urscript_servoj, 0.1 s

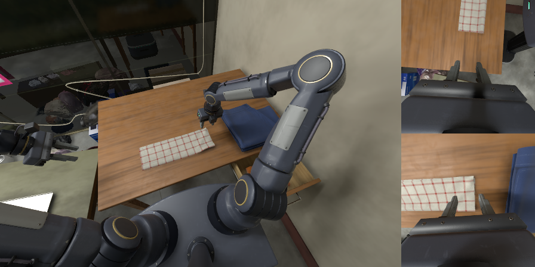R joints 24 36 34 108 -51 48 37, 461 -187 887, 10 7 -99, 7 -100 -7, 50. L joints 33 23 -2 86 12 76 -125, 421 382 975, 3 -53 -85, -100 -6 0, 38. Torso joints 504. Base. Head -17 57. Camera 39 -20 1504, 51 -16 -84, -30 -96 0
servoj([0.4177, 0.6238, 0.6018, 1.8936, -0.8850, 0.8444, 0.6451]) # right
rq_move(138) # right
servoj([0.5732, 0.4053, -0.0396, 1.5079, 0.2080, 1.3274, -2.1845]) # left
rq_move(166) # left
set_torso([0.504])
set_base([0.000, 0.000, 0.0000])
set_head([-0.3004, 1.0005])

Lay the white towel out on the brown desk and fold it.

servoj([0.4175, 0.6253, 0.5993, 1.8983, -0.8887, 0.8394, 0.6478]) # right
